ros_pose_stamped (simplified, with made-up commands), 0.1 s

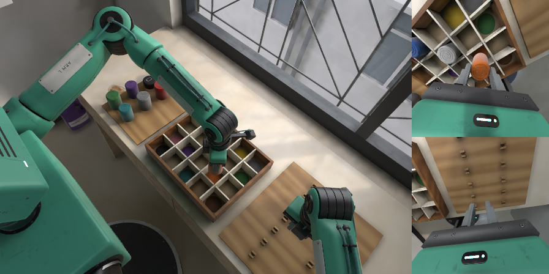R 503 -382 189, 0 0 -100, 1 -100 0, 25. L 509 -72 135, 0 0 -100, -71 -71 0, 44. Base. Camera 191 -337 935, 38 38 -85, 73 -68 2
right_pose: {position: {x: 0.5027, y: -0.3821, z: 0.1886}, orientation: {x: -1.000, y: -0.005, z: 0.001, w: 0.000}}
right_gripper: {position: 0.0245}
left_pose: {position: {x: 0.5094, y: -0.0715, z: 0.1347}, orientation: {x: 0.924, y: -0.383, z: 0.001, w: 0.000}}
left_gripper: {position: 0.0438}
base: {forward: 0.0000, left: 0.0000, turn_left: 0.000}

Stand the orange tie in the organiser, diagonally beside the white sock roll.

right_pose: {position: {x: 0.5027, y: -0.3819, z: 0.1886}, orientation: {x: -1.000, y: -0.005, z: 0.001, w: 0.000}}
left_pose: {position: {x: 0.5090, y: -0.0723, z: 0.1289}, orientation: {x: 0.924, y: -0.383, z: 0.001, w: 0.001}}
left_gripper: {position: 0.0422}
